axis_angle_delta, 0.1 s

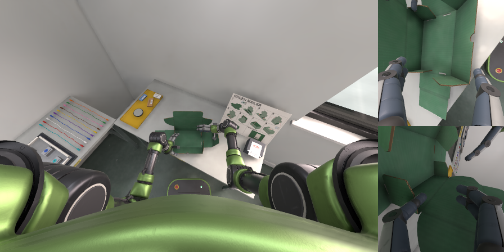R 526 -86 121, 17 92 -35, -16 38 91, 58, tips 0 -37 146, 12 38 146, -12 38 146. L 406 91 119, 46 -38 -81, -86 3 -50, 126, tips 0 75 146, 12 -74 147, -12 -74 147. Base. Head 0 62. Camera 92 1 992, 47 0 -88, 0 -100 0

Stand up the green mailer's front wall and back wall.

right position: -0.3 -0.1 -1.1; rotation: 0.54 0.83 0.12 1.1; gripper: 9.2; thumb: 0.0 -3.3 -0.4; index: 0.0 0.0 0.0; middle: 0.0 0.0 0.0
left position: -0.7 1.5 -2.3; rotation: -0.85 0.22 0.49 13.4; thumb: 0.0 0.0 0.0; index: 0.0 0.0 0.0; middle: 0.0 0.1 0.0
base: 0.0 0.0 0.0
